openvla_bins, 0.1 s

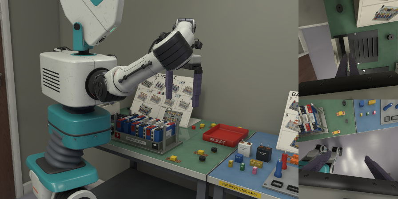R 118 0 1139, -3 97 24, 61 21 -76, 128. L -235 13 1921, -3 97 24, 82 16 -55, 7. Base. Camera 1399, 3 -97 -24

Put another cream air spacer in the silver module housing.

128 128 128 128 128 128 255 128 121 126 128 128 128 0 128 128 128
